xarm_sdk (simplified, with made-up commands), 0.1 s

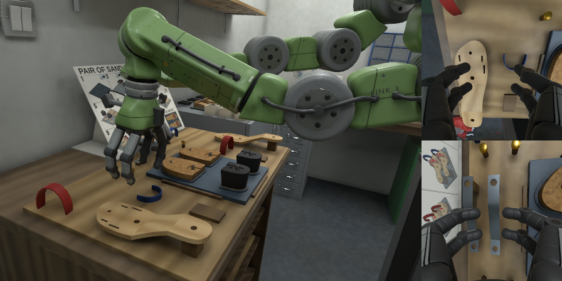R 633 -10 56, 16 -41 -90, -99 -2 -17, 29, tips 19 -23 130, 18 23 130, -18 23 131, -18 -23 131. L 491 240 112, 7 0 -100, -2 -100 -1, 68, tips 18 42 147, 18 -42 147, -18 -41 146, -18 42 146. Base. Camera 155 671 365, 36 -87 -33, -91 -41 7
right.set_servo_cartesian([633.3, -9.5, 56.0, -169.4, -24.0, -92.9])
right.set_gripper_position(197)
right.move_thumb(18.6, -22.8, 130.5)
right.move_index(18.4, 22.5, 130.5)
right.move_middle(-18.4, 22.7, 130.6)
right.move_ring(-18.4, -22.7, 130.6)
left.set_servo_cartesian([490.8, 239.8, 112.1, -179.7, -4.2, -1.0])
left.set_gripper_position(456)
left.move_thumb(18.1, 42.1, 146.9)
left.move_index(18.4, -41.6, 146.7)
left.move_middle(-18.4, -41.4, 146.2)
left.move_ring(-18.4, 41.9, 146.3)
base.move(0.0, 0.0, 0.0)

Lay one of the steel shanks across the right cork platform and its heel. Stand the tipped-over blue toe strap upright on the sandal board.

right.set_servo_cartesian([632.9, -9.6, 40.0, -169.3, -23.8, -93.0])
right.set_gripper_position(198)
right.move_thumb(18.6, -22.6, 130.5)
right.move_index(18.4, 23.1, 130.1)
right.move_middle(-18.4, 22.4, 130.3)
right.move_ring(-18.4, -22.4, 130.2)
left.set_servo_cartesian([491.0, 232.1, 111.6, -179.7, -13.3, -1.0])
left.set_gripper_position(460)
left.move_thumb(18.1, 42.3, 146.9)
left.move_index(18.4, -42.0, 146.7)
left.move_middle(-18.4, -41.9, 146.2)
left.move_ring(-18.4, 42.6, 146.3)
